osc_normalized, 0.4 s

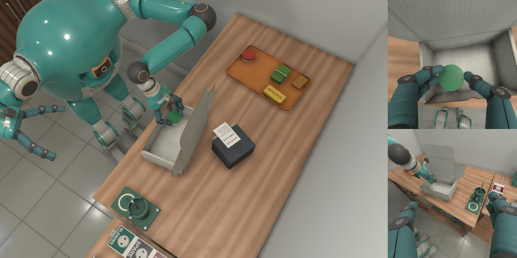R 362 -278 1126, 62 57 -53, 68 -74 0, 126, tips 0 -75 146, 12 74 147, -12 74 147. L 496 52 923, 44 14 -89, 15 -99 -9, 40, tips 0 29 145, 12 -23 146, -12 -32 147. Base. Camera 908 -279 1904, -30 31 -90, 74 67 -1

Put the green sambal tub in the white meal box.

[0.000, 0.000, 0.000, 0.000, 0.000, 0.000, -1.00, 0.000, 0.000, 0.000, 0.000, 0.000, 0.000, 0.000, 0.000, 0.000, 0.002, -0.025, -0.342, 0.001, 0.000, 0.007, 0.61, 0.000, 0.000, 0.000, 0.000, 0.000, 0.000, 0.000, 0.000, 0.000, 0.000, 0.000, 0.000]
